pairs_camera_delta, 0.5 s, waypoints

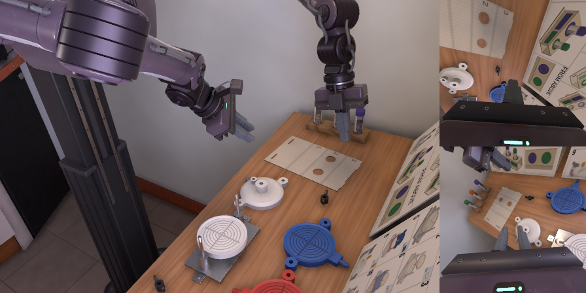R 68 -33 937, 67 44 60, -3 82 -57, 20. L 302 -25 949, 18 94 28, 82 1 -57, 0. Base. Camera 737, -11 -80 -58

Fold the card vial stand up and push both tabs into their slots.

R: position x=+31 y=-16 z=+63 rotation rx=-12.7 ry=-15.4 rz=-24.0 | L: position x=+33 y=-21 z=+39 rotation rx=+8.4 ry=+6.4 rz=+4.9 grip=+1 | base forward=+0 left=+0 turn_left=+0.0
